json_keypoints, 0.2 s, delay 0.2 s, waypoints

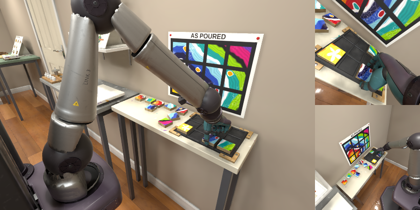R 504 -183 25, 1 1 -100, 100 2 1, 39, tips 15 10 124, 15 83 126, 6 44 67, -10 42 59, -22 41 54. Base. Camera -20 -402 437, 64 62 -45, 69 -73 -2
{"arm": {"points": [503.6, -184.0, 145.1, 475.0, -184.1, 24.9, 533.7, -182.8, 25.3], "thumb": [14.5, 9.9, 124.4], "index": [14.6, 83.0, 125.7], "middle": [6.5, 44.4, 67.5], "ring": [-10.0, 41.7, 59.4], "little": [-22.1, 40.6, 53.8]}, "base": [0.0, 0.0, 0.000]}

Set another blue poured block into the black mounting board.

{"arm": {"points": [504.6, -183.5, 153.7, 475.3, -183.9, 33.8, 533.2, -182.8, 33.6], "thumb": [14.6, 10.3, 124.4], "index": [14.6, 82.7, 125.7], "middle": [6.5, 43.6, 74.1], "ring": [-10.0, 41.8, 63.3], "little": [-21.8, 40.1, 57.7]}, "base": [0.2, -0.6, 0.000]}
